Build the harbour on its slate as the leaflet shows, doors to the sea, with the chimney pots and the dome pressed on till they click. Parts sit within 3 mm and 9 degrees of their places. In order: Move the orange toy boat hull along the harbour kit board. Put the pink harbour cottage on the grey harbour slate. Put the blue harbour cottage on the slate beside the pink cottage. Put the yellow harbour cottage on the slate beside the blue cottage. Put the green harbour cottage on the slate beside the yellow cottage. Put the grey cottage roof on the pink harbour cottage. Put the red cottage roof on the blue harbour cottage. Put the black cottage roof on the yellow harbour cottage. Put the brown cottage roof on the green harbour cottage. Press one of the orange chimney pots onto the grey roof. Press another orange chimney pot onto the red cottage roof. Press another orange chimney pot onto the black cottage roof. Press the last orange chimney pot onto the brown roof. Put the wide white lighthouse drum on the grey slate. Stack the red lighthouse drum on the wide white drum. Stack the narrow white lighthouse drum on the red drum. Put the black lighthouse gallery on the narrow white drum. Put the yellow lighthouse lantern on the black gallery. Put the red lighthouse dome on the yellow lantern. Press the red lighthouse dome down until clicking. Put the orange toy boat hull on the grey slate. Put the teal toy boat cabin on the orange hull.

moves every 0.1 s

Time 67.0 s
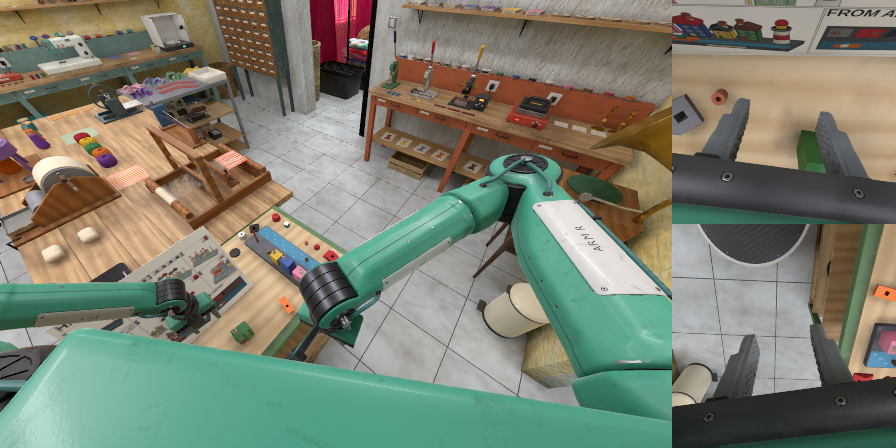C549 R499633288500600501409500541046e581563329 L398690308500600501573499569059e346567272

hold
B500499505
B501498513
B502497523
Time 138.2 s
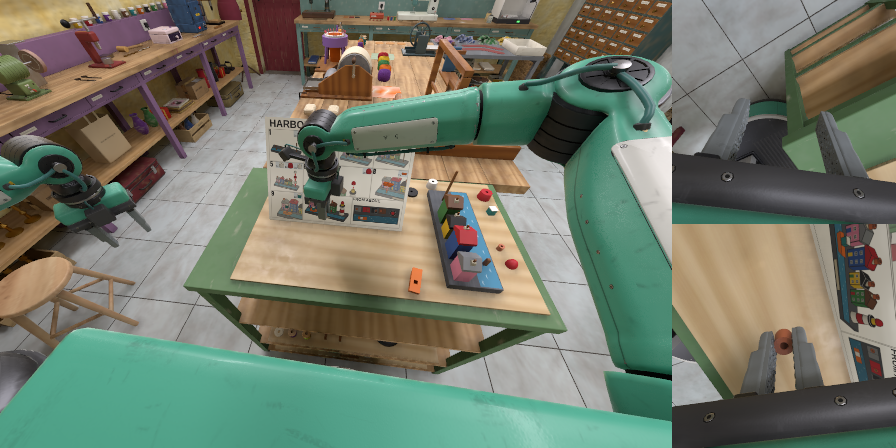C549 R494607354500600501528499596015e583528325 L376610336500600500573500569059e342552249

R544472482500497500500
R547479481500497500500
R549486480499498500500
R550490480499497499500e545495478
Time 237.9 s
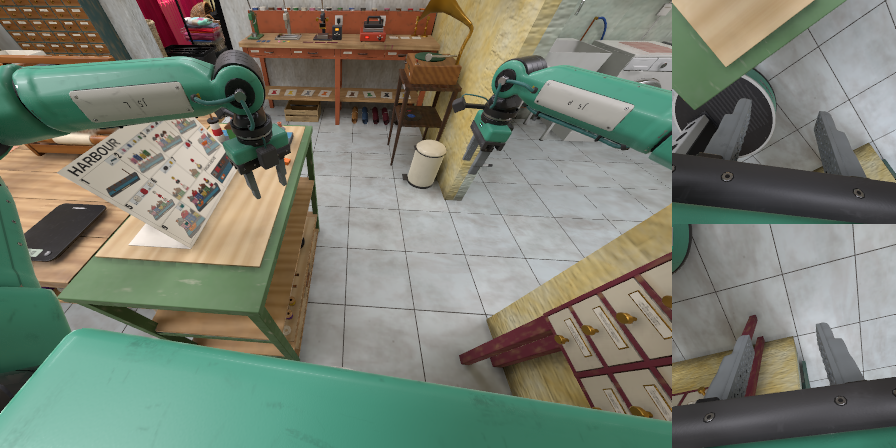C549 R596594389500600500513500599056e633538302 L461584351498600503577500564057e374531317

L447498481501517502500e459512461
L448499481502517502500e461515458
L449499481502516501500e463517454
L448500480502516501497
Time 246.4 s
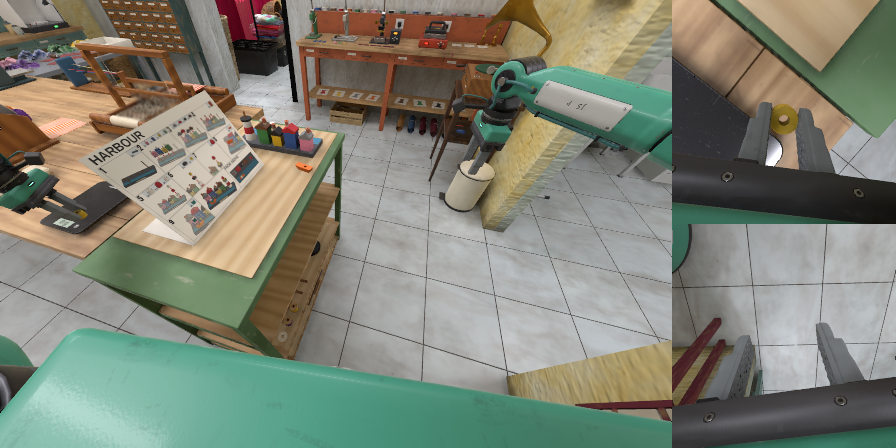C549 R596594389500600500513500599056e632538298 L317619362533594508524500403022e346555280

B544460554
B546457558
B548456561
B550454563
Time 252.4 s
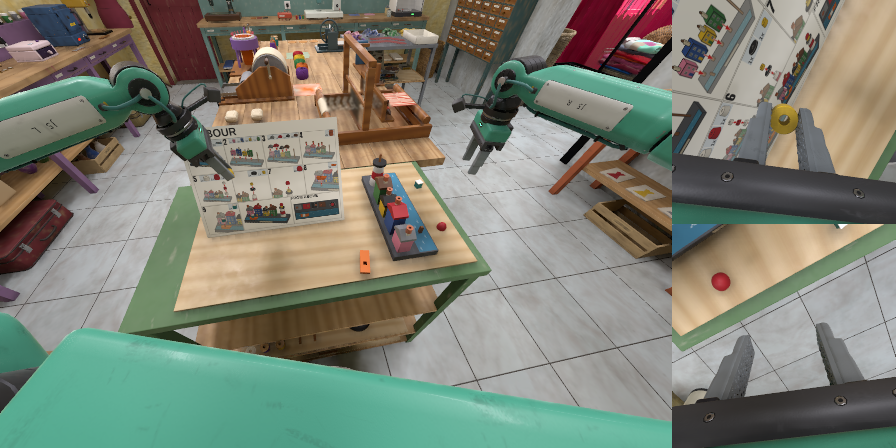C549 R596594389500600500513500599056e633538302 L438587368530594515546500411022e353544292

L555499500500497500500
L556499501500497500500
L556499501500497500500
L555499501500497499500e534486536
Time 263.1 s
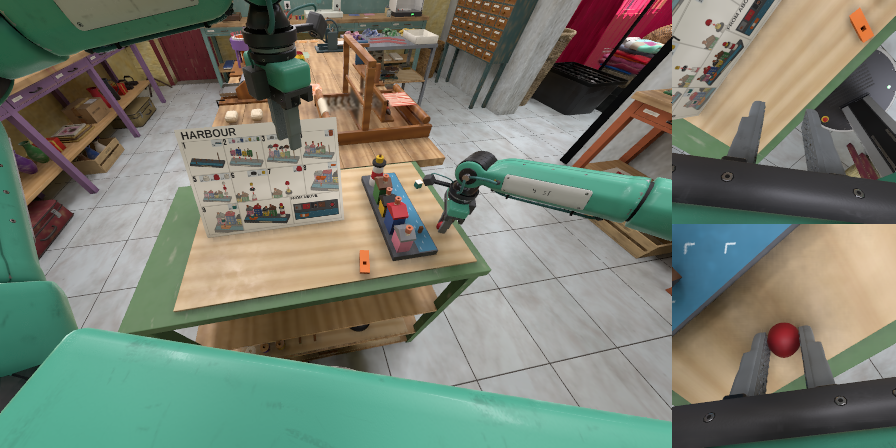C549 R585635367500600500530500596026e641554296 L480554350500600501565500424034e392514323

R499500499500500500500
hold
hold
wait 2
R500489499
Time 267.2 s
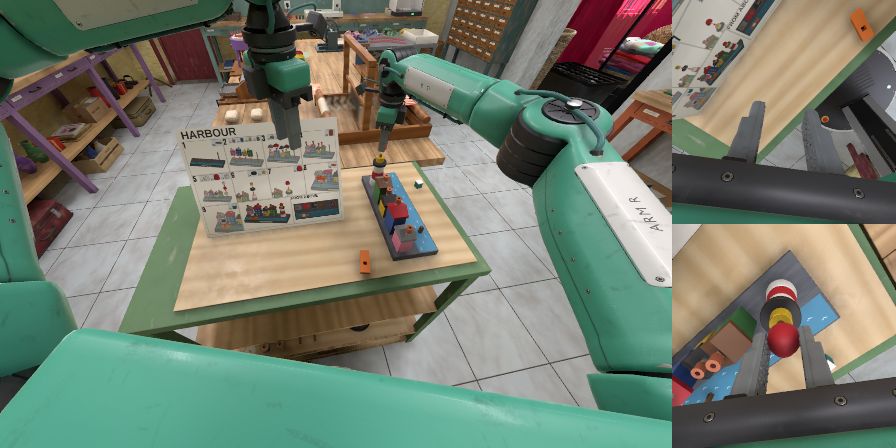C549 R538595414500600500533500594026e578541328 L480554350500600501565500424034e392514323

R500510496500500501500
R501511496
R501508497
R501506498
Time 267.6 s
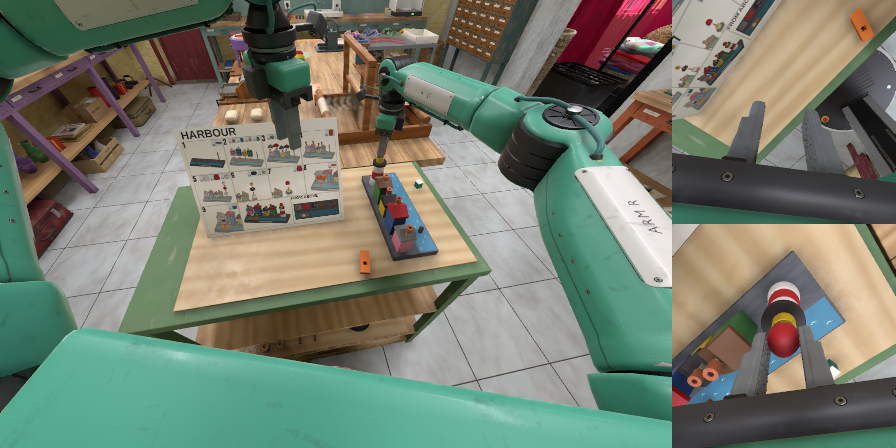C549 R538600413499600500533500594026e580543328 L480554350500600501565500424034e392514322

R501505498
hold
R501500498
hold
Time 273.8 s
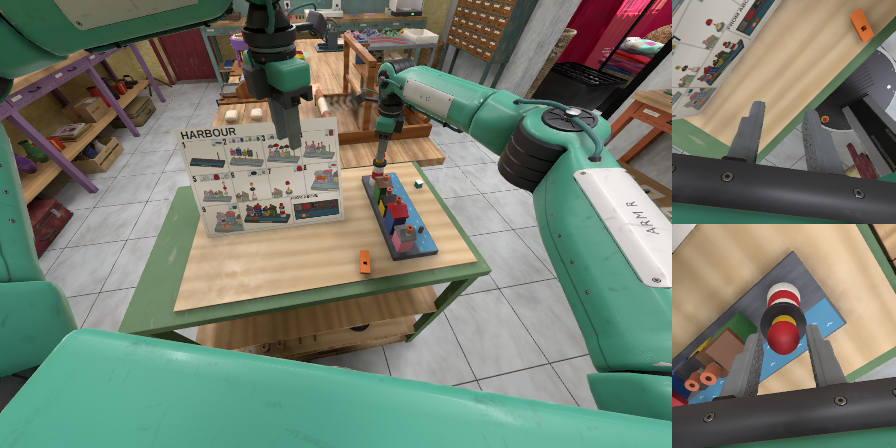C549 R538601413499600501533500594038e581544328 L480554350500600501565500424034e392514322

R501487498
R500474496500502500500
R497469483501508501500e514480494
R494472467501514502500
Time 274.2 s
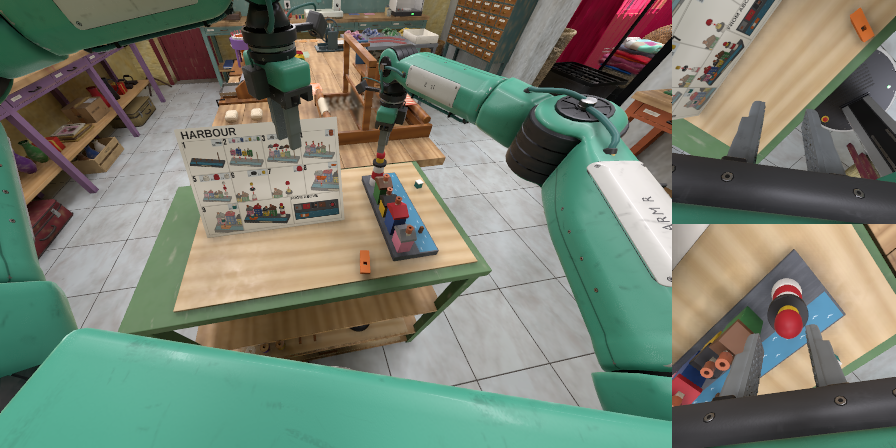C549 R537593410499600501538499592038e584538327 L480554350500600501565500424034e392514322

R493482454500517503500
R491493447500518503500
R489499444500519502500
R488500445500519502500
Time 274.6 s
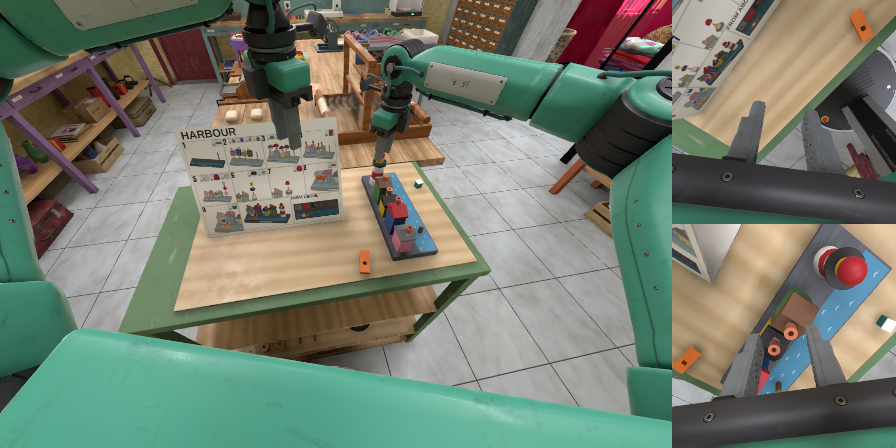C549 R534588393497600504558499581038e601532321 L480554350500600501565500424034e392514323

R489500445501519502500
R489501444501519502503e522489486
R489503445501518502500e517490488
R489506445501518502500e513492490
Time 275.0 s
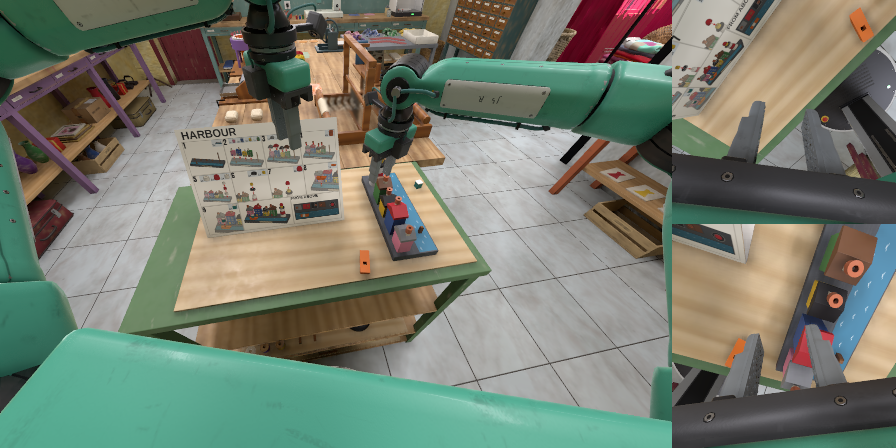C549 R529588367495600508581499559038e611527315 L480554350500600501565500424034e392514323

R490511447501519502500e510495492
R490517449501519502500e506497495
R491526453501519501500
R492533458501519501500
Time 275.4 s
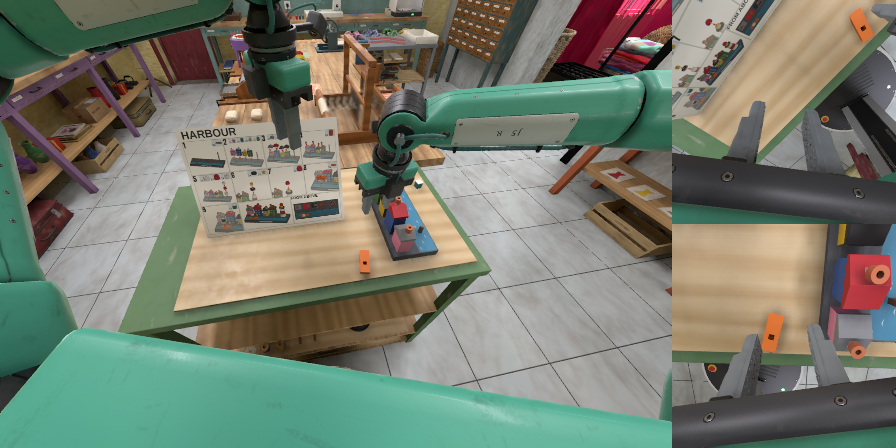C549 R524596346496599513594500534041e614524312 L480554350500600501565500424034e392514323

R494541466501518501500
R496545474501518501500
R498545483501517500500
R499543490502516500500
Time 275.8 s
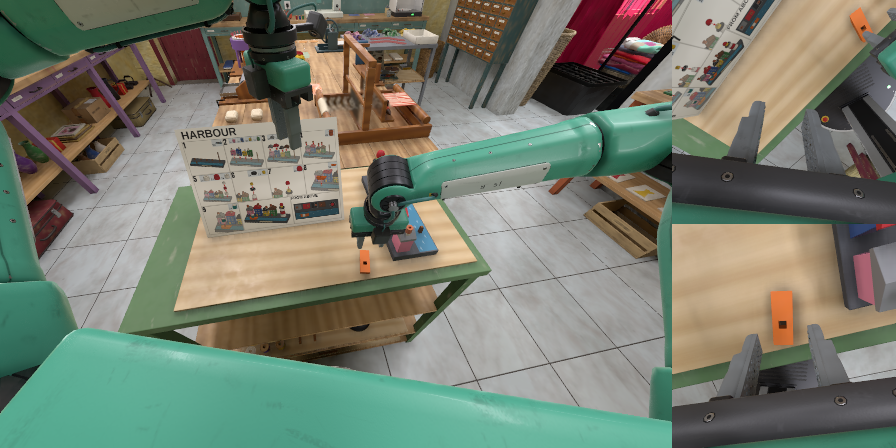C549 R522615335499599516600500507041e611531316 L480554350500600501565500424034e392514323

R499533495502511500500e492516509
R501521498501506500500
R501509499
R500502499
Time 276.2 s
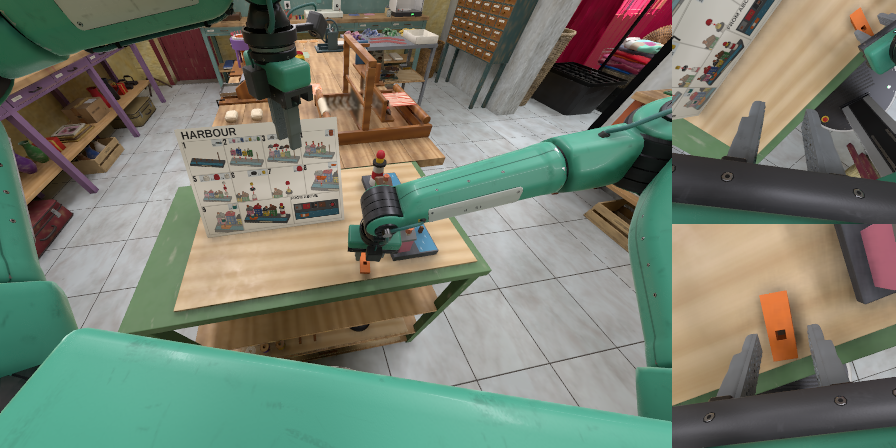C549 R522626334501598518600500496041e608537319 L480554350500600501565500424034e392514323

R500499499500500500500
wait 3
R500499500
hold
hold
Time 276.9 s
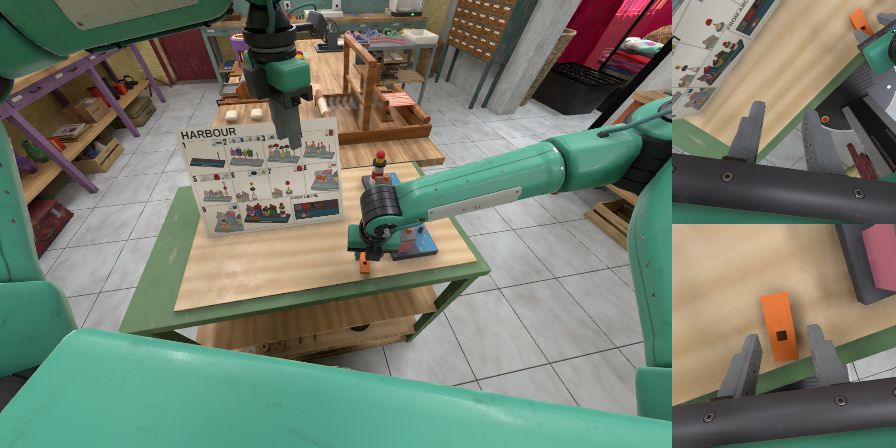C549 R522625334501598518600500496041e608537319 L480554350500600501565500424034e392514323

R500500499
hold
hold
R499506501
R497513503
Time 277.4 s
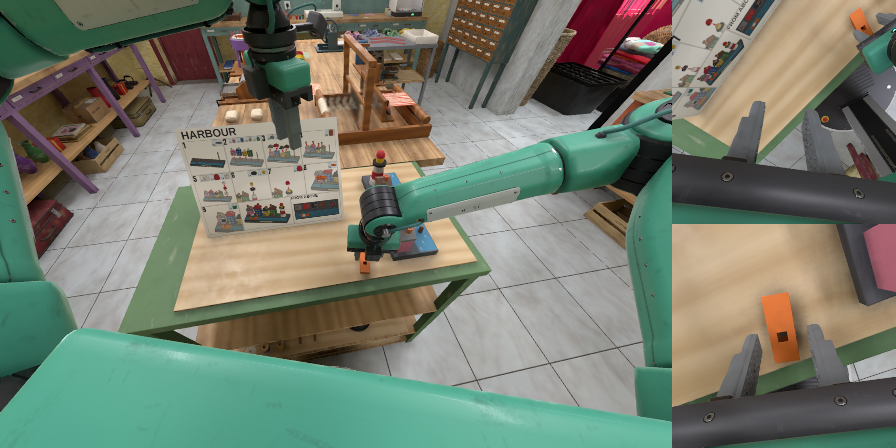C549 R522627334501598518600500496041e608538320 L480554350500600501565500424034e392514323

R498516502
R500515500
R500511499
R500506499500500500460
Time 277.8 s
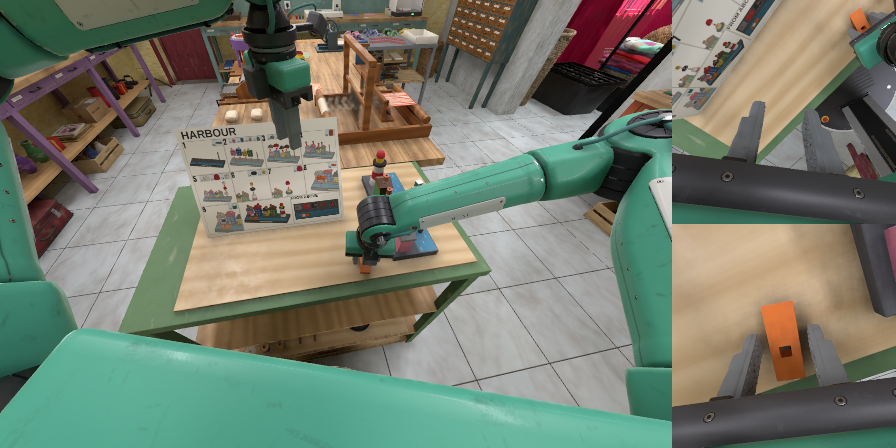C549 R521633335501598517600500496041e606542321 L480554350500600501565500424034e392514323

R500503499
hold
hold
R501489498
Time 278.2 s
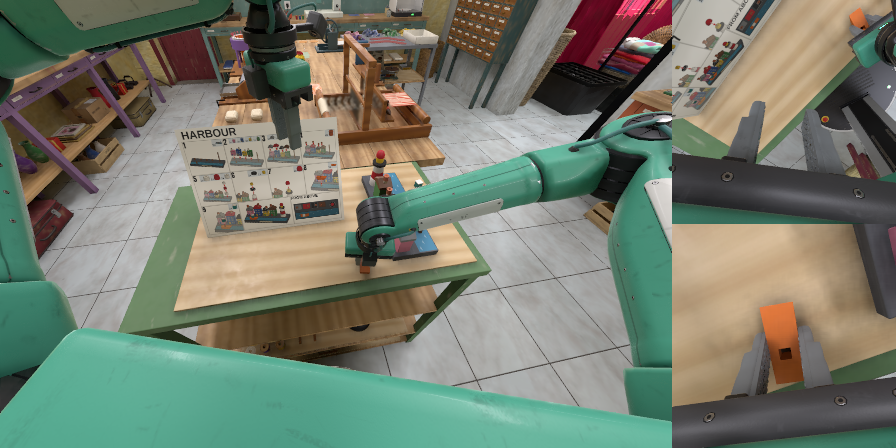C549 R521634335501598517600500496025e606543321 L480554350500600501565500424034e392514323

R501476499500499500500e503483496
R502461500500497500500e507474492
R504451501500496500500e512471488
R509447503500496500500e516472484
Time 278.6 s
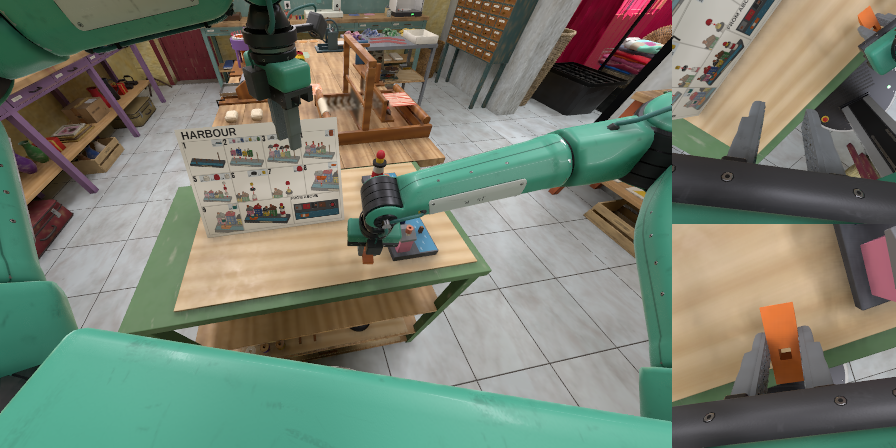C549 R522619336500598517600500500025e609533317 L480554350500600501565500424034e392514323

R513449506500497500500e519475482
R520453511500497500500e523481480
R528459515500496500500e527486477
R536470519500496500500e531494476
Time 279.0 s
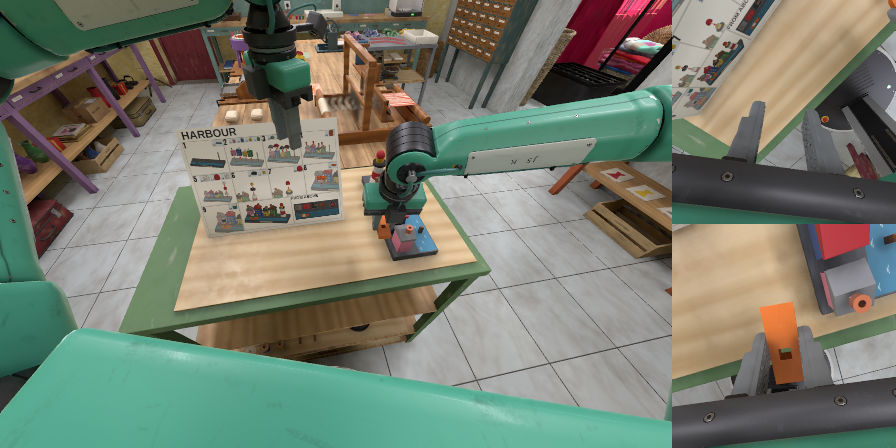C549 R531598340499598517600500505025e620523308 L480554350500600501565500424034e392514323

R542481522500496500500e532502476
R545493524500496500500e530508478
R545503525501497500500
R542514524501497500500
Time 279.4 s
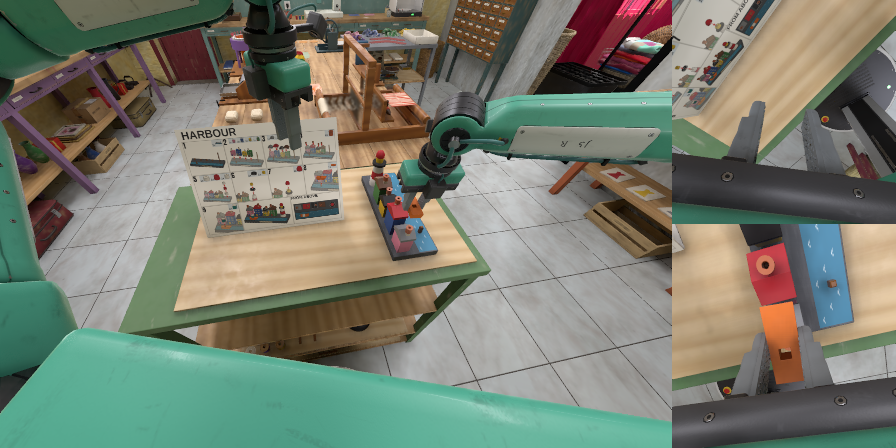C549 R550595351498599517599501511025e633526299 L480554350500600501565500424034e392514323

R538525521501496500500
R529533515501496500500
R519536510500497500500
R509531505500498500500e501513503
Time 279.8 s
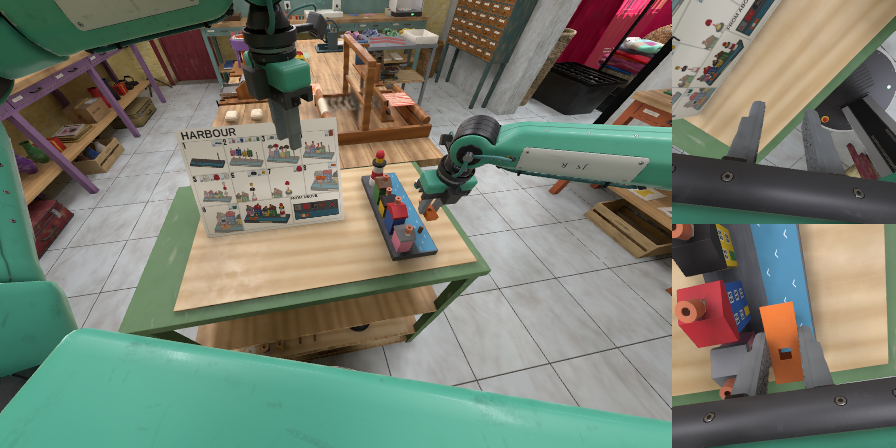C549 R563608359496599517599501516025e639536295 L480554350500600501565500424034e391514323

R503523501
R500515499501499499500
R499511499
R499507499
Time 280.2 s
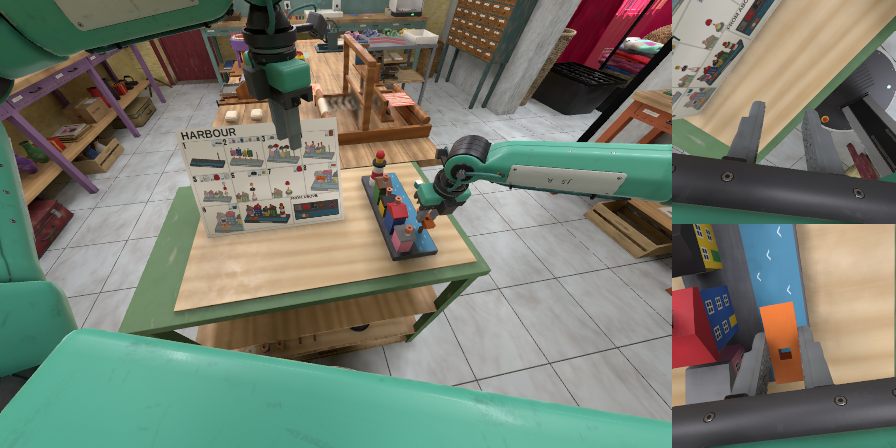C549 R564616359497598517598500518025e639538296 L480554350500600501565500424034e392514323

R500505499
hold
hold
hold
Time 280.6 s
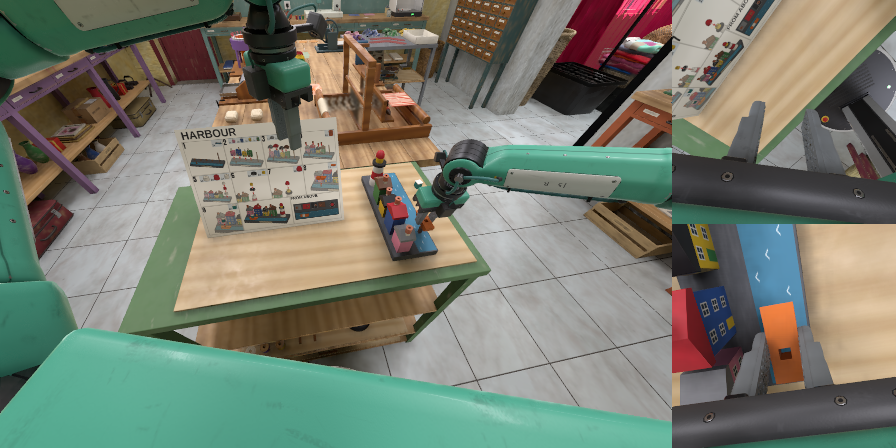C549 R564618359497598517598500518025e638539297 L480554350500600501565500424034e392514323

R499504502499500500500
R499509504498500500500
R499509502
R499507500
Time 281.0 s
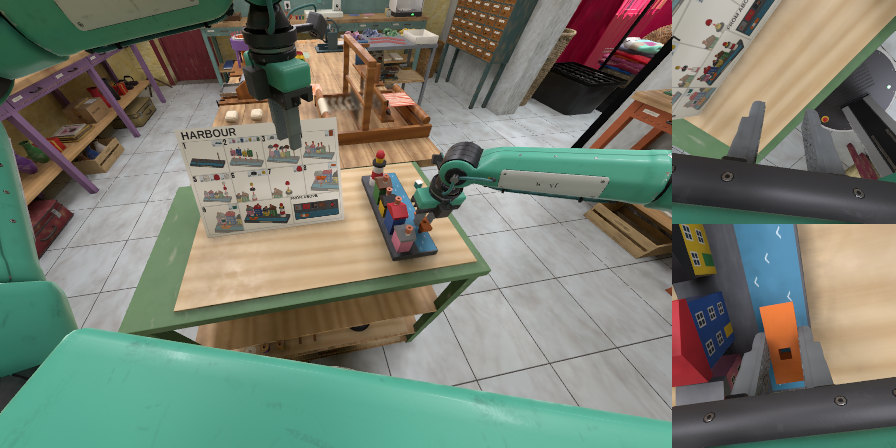C549 R564621360497599515598500518025e637541298 L480554350500600501565500424034e392514323

R499505499
R500504499
R500502499
hold
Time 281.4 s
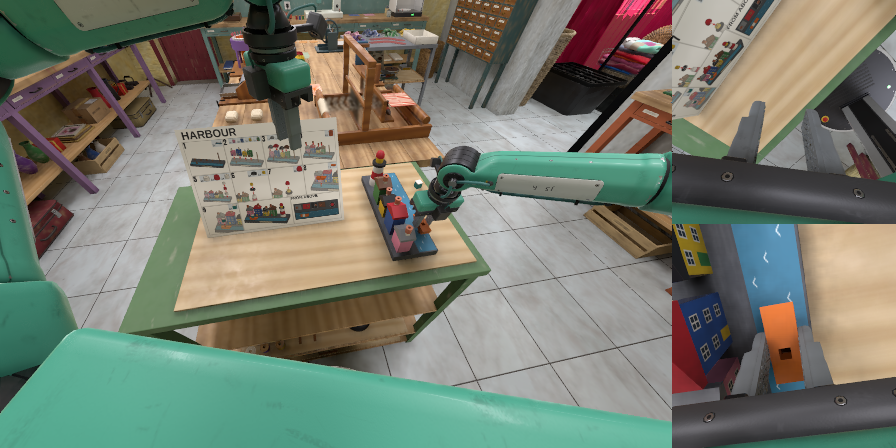C549 R563623361497599515598500518025e637542299 L480554350500600501565500424034e392514323

hold
hold
R499505499
R499511499
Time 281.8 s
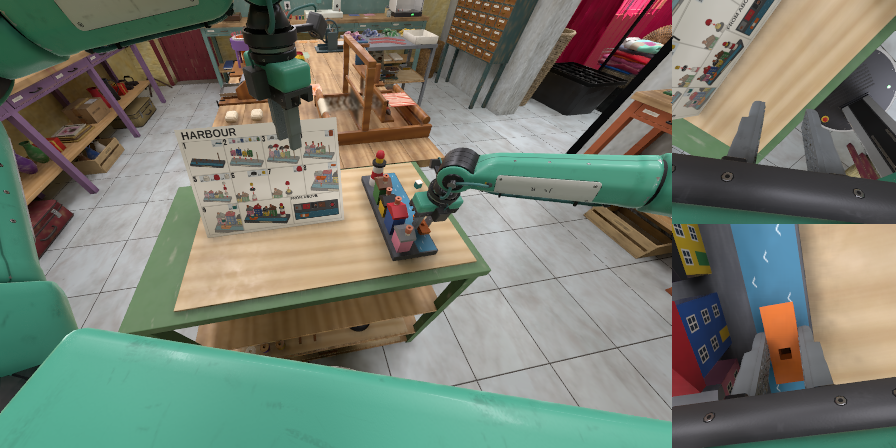C549 R563625361497599515598500518025e637542299 L480554350500600501565500424034e392514323

R500512499
R500508500
R500504500
R499502500500500500511
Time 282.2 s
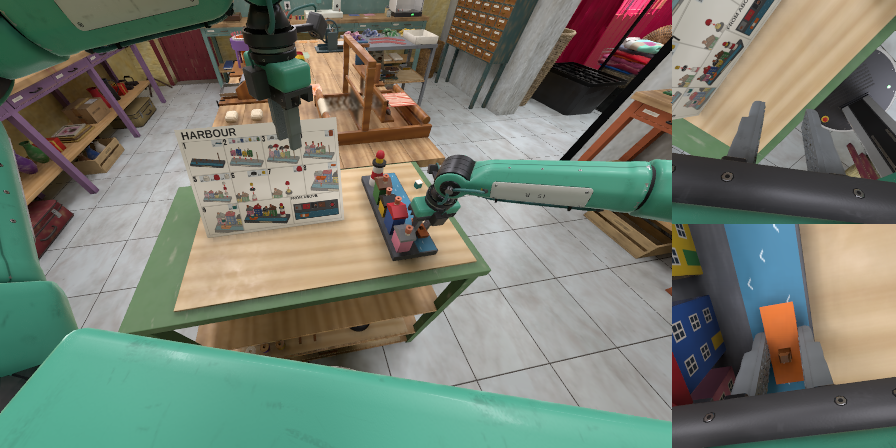C549 R563628361497599515598500518025e637544300 L480554350500600501565500424034e392514323

hold
hold
hold
hold
hold
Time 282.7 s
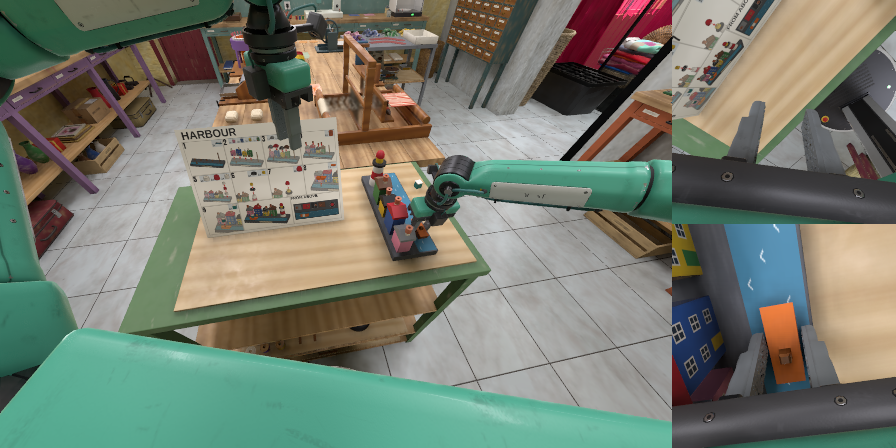C549 R563629361497599515598500518036e637544300 L480554350500600501565500424034e392514323

hold
R500499498
hold
hold
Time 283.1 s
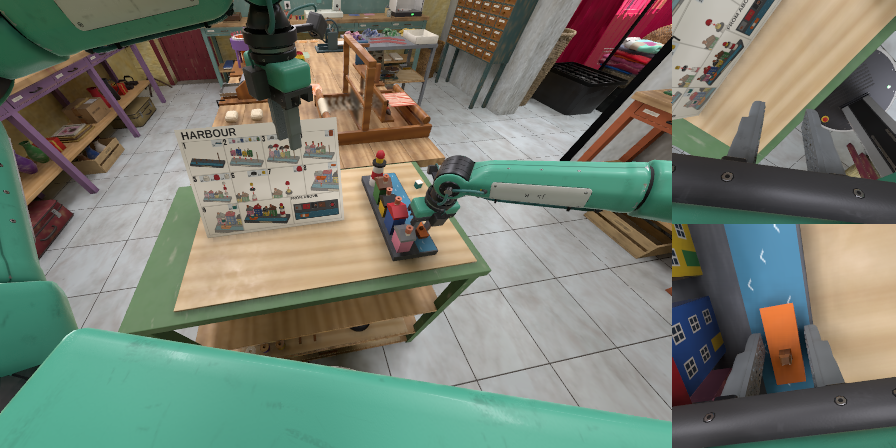C549 R563629360497599515598500518036e637545300 L480554350500600501565500424034e392514323

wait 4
R499499499
hold
hold
hold
R500487500500499499500
R501475504
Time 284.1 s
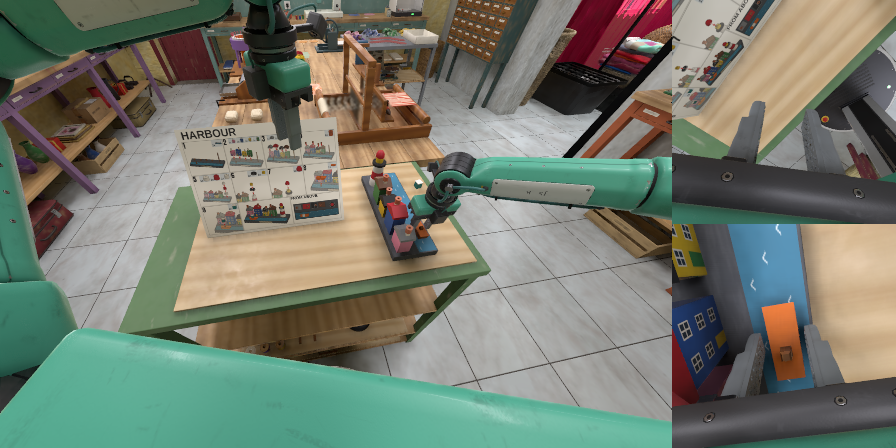C549 R563625361498599515598500519036e636544300 L480554350500600501565500424034e392514323

R505473520498498500500e493488505
R509480538497496500500e485494514
R511489549496496499500e479500520
R512496552496496499500
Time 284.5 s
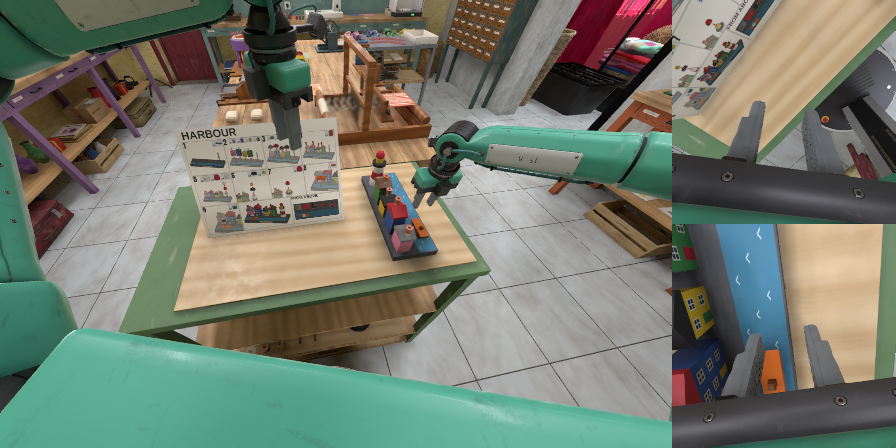C549 R567618378498600509597500524036e631540304 L480554350500600501565500424034e392514323

R513498553497496499500
R513498553498496498500
R513498553498496498500
R513500552498496498500
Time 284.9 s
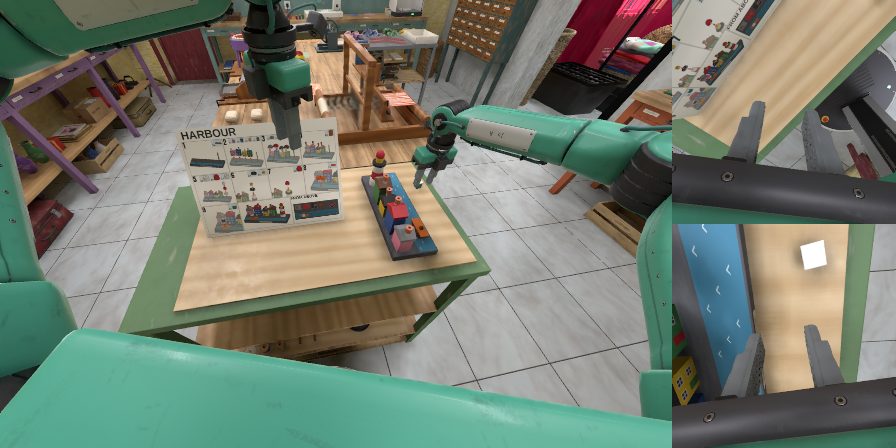C549 R573618401499600504596500530036e617545315 L480554350500600501565500424034e392514323

R512506548498496499500
R510512542498496498500
R507516525
R503516509500499499500
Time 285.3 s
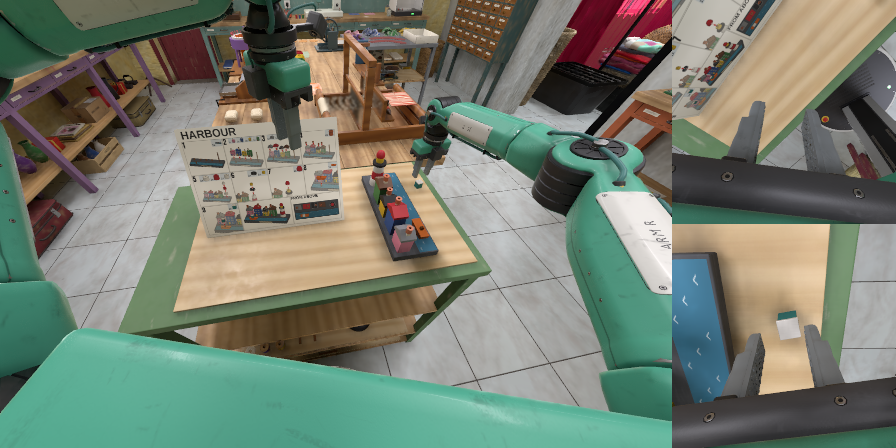C549 R576623416500600500594500534036e598553324 L480554350500600501565500424034e392514322

R503510501
hold
hold
hold
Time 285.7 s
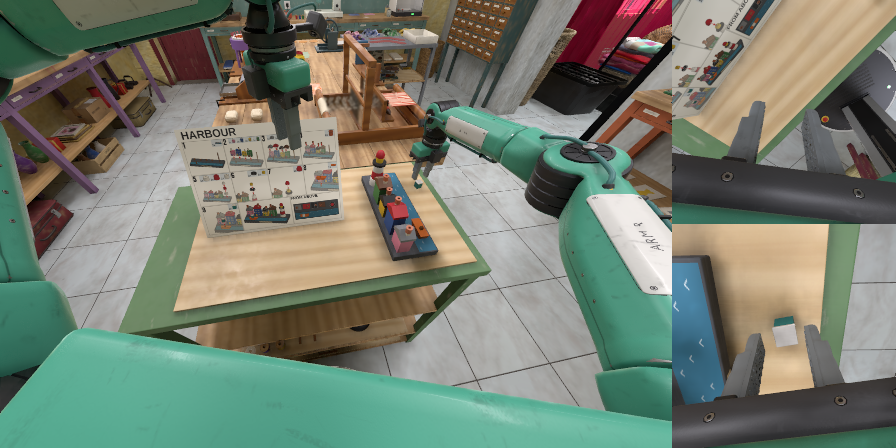C549 R576625416500600500594500534036e596555325 L480554350500600501565500424034e392514323

R501507495
R502514492500499500500
R503516494
R501515497
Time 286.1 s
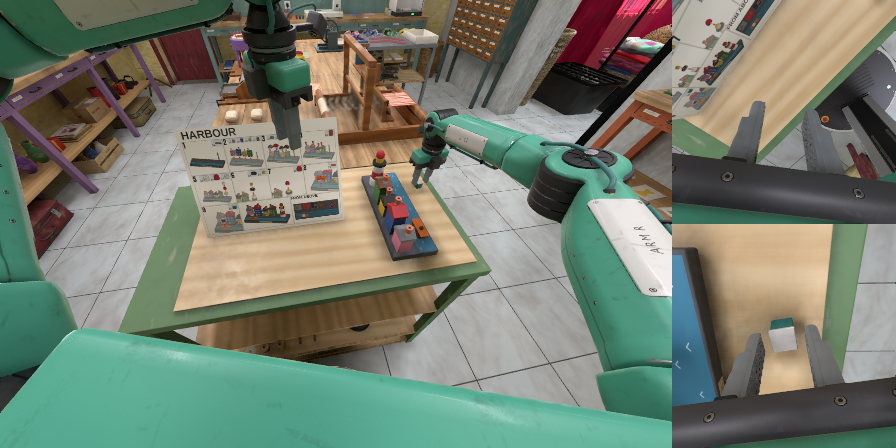C549 R577631415500600500594500535036e598557325 L480554350500600501565500424034e392514323

R500511498
R499506498500500500464
R500503498
hold
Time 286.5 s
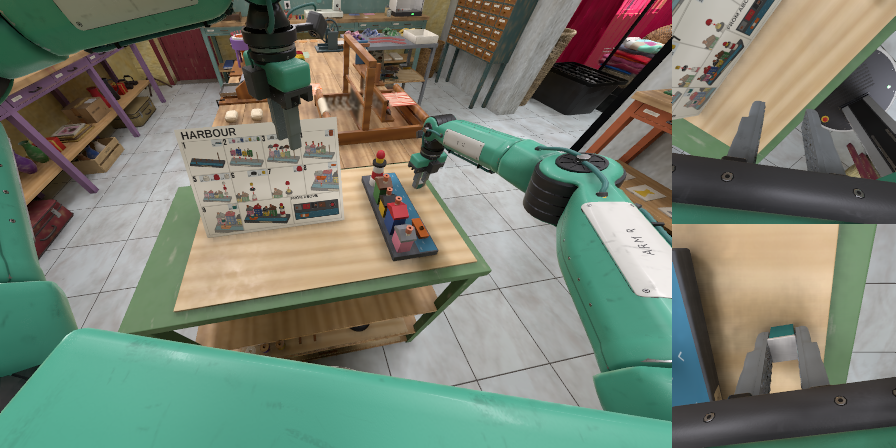C549 R577634415500600500594500535021e598560325 L480554350500600501565500424034e392514323

hold
R500500499
hold
hold
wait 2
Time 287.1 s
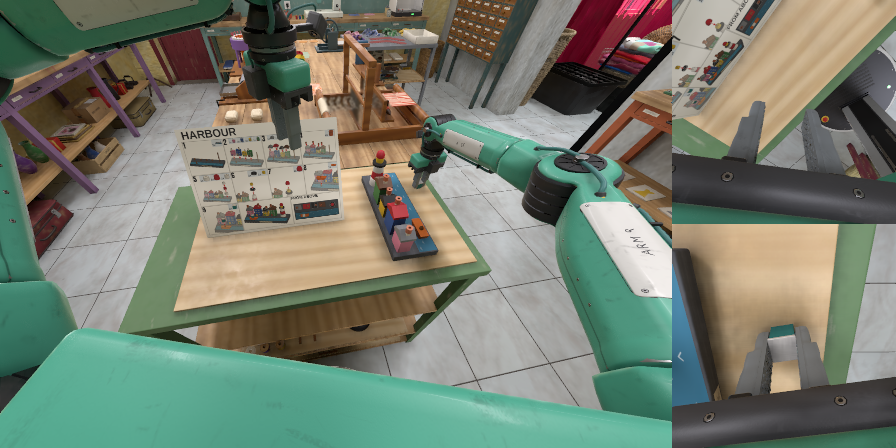C549 R577634415500600500594500535021e597560325 L480554350500600501565500424034e392514323

R500489498
R500477497501501500500
R499463491501502500500
R497456483500503500500
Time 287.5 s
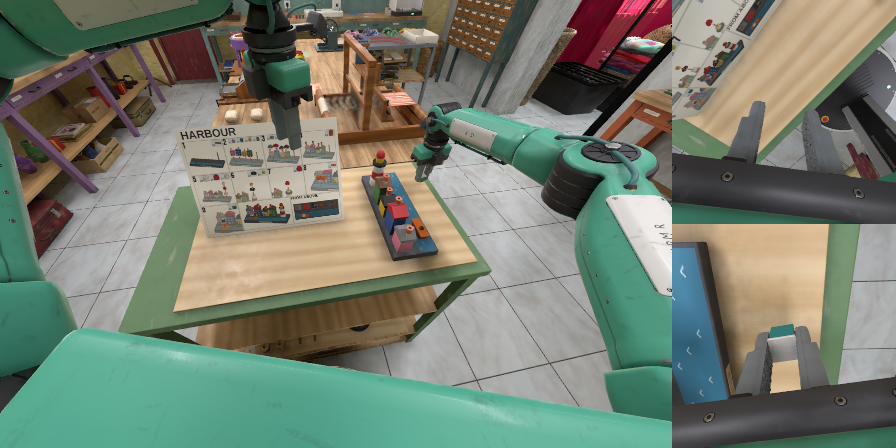C549 R577623412500600501594499533021e602554323 L480554350500600501565500424034e392514322

R494458473499503500500e523469487
R491466463499503500500
R490476455499504500500
R489485451499504501500
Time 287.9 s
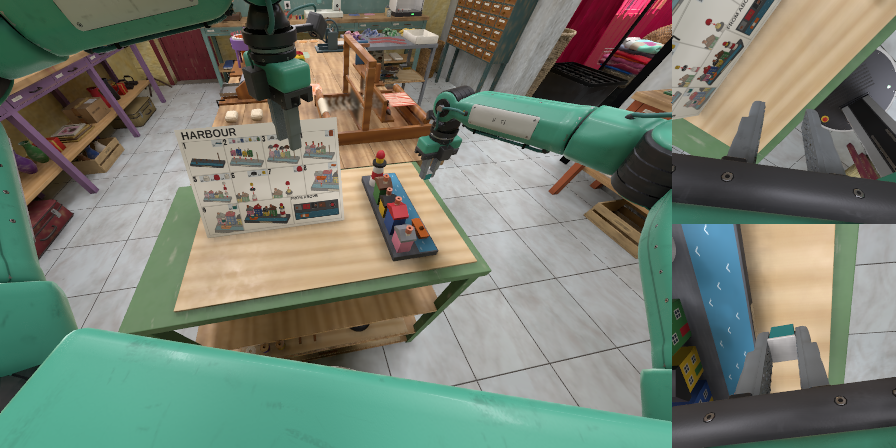C549 R573610397501600501596499528021e615541316 L480554350500600501565500424034e392514323

R488492449499503501500
R488497448499503500500
R488500448498504500500
R488500449498504501500
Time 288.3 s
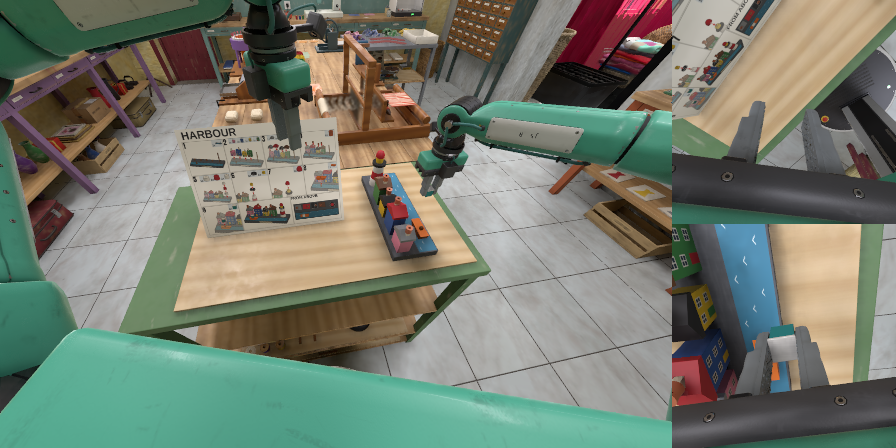C549 R568609375501600501597499523021e628537306 L480554350500600501565500424034e392514323

R489503452499503501500
R490506457499503500500e512497488
R492511468
R495514480499502500500
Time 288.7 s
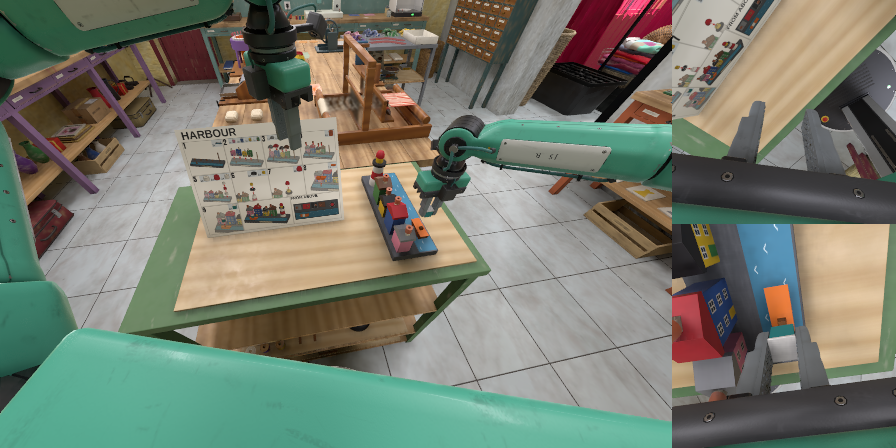C549 R564612360500600500598499519021e634536301 L480554350500600501565500424034e392514323

R498514491
R499511497
R499507499
R500504499
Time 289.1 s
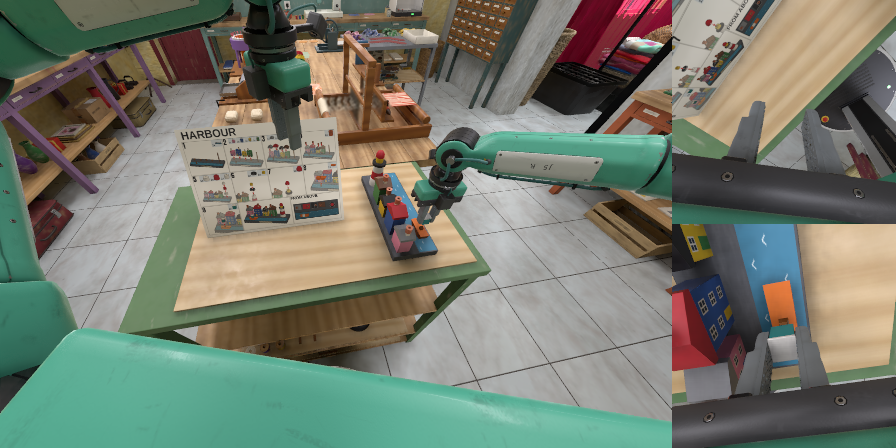C549 R564617358500600500598500518021e634538301 L480554350500600501565500424034e392514323

hold
hold
hold
R499505498501500500500
R499510498501500501500
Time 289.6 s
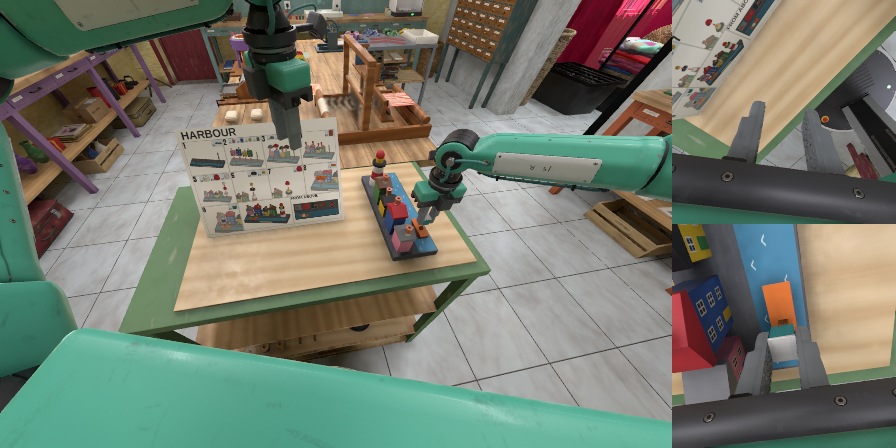C549 R564618358500600500598500518021e634539301 L480554350500600501565500424034e392514323

R499510498
R500507499
R500506499
R500504499
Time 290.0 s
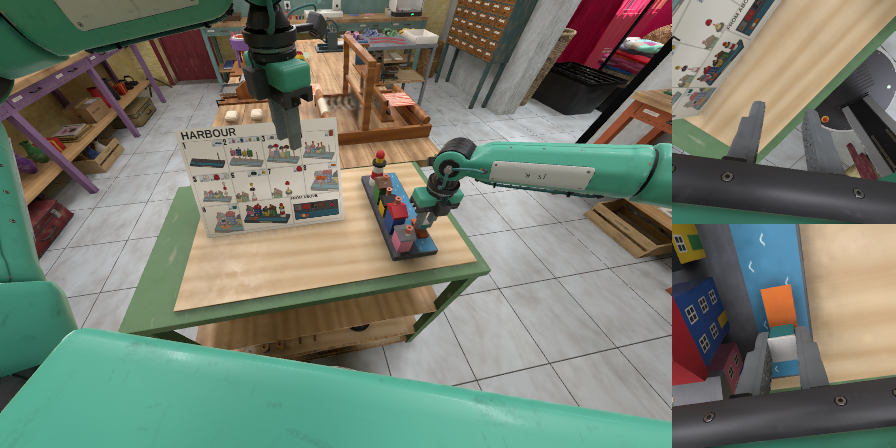C549 R564622358499600501598500518021e634541301 L480554350500600501565500424034e392514323

R499502499
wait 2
R500499499
hold
R500501499
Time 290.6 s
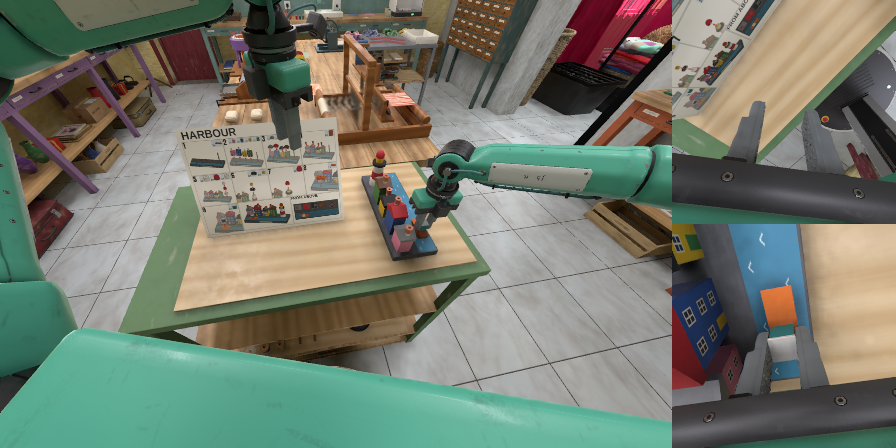C549 R564623358499600501598500518021e634541301 L480554350500600501565500424034e392514323

R500503499
hold
R500501499501500500511
hold
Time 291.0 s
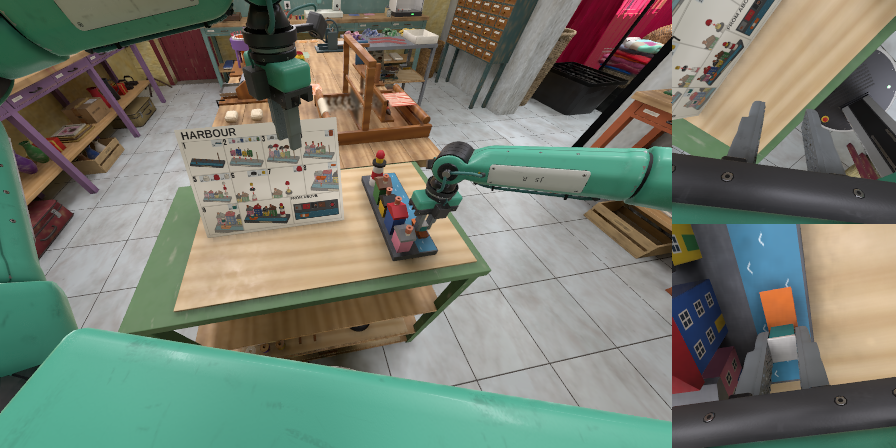C549 R564624358499600501598500518029e634542301 L480554350500600501565500424034e392514323

hold
hold
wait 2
R500487499
R499473499
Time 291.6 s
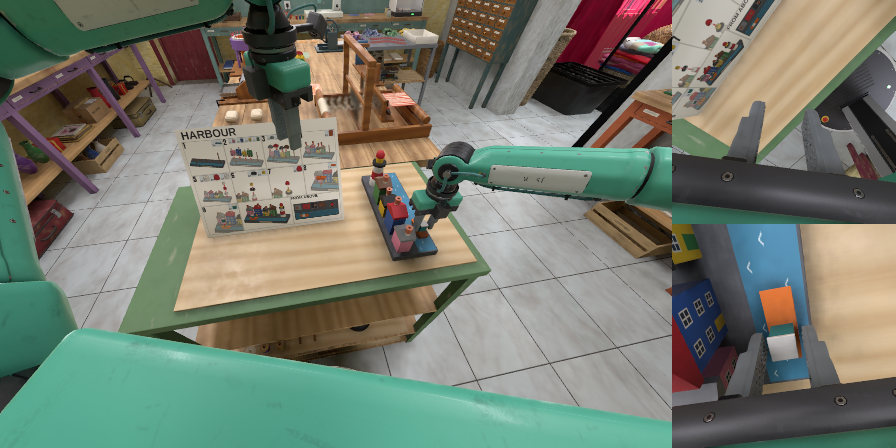C549 R564622358499600501598500518032e635541301 L480554350500600501565500424034e392514323

R499460499e498480497
R499450498499500499529
R498446495
R496448491499500500533
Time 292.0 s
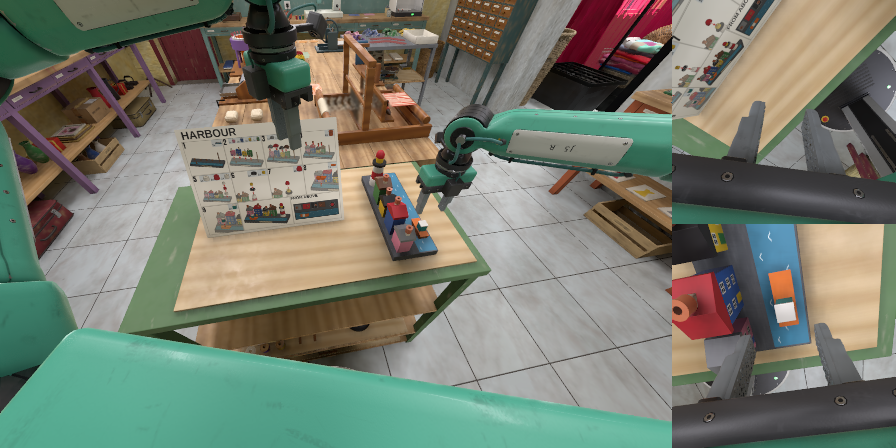C549 R563602357500600501598500518061e635532298 L480554350500600501565500424034e392514323

R492459482
R489473474
R490490476499500499500
R492500484e499496500
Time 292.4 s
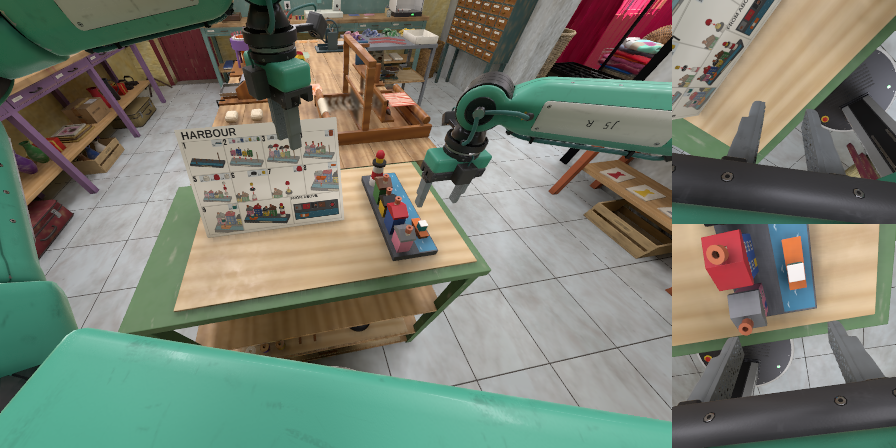C549 R560590349500600500598500518075e636526295 L480554350500600501565500424034e392514323

R496503491
hold
hold
hold
hold
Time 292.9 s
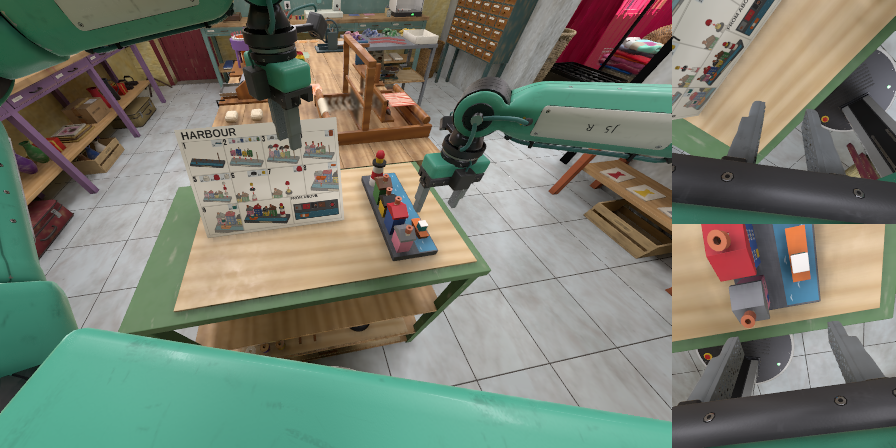C549 R559591347500600500598500518075e636526295 L480554350500600501565500424034e392514323

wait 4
R499499499
hold
hold
hold
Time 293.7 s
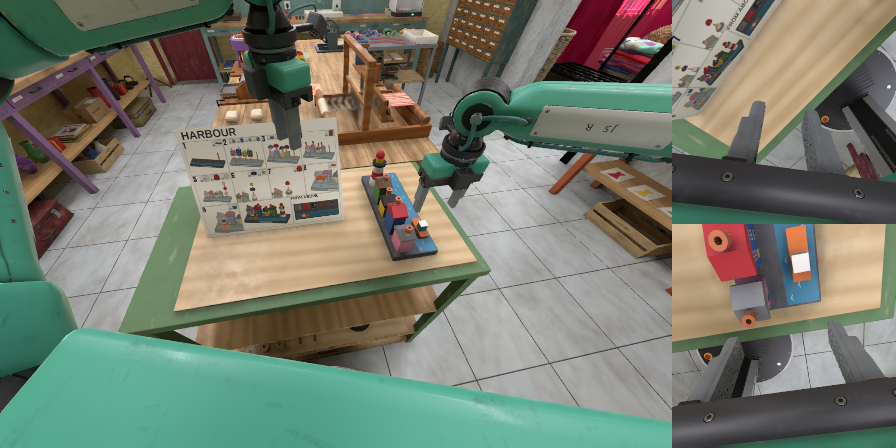C549 R558591347500600500598500518075e636526295 L480554350500600501565500424034e392514323

hold
hold
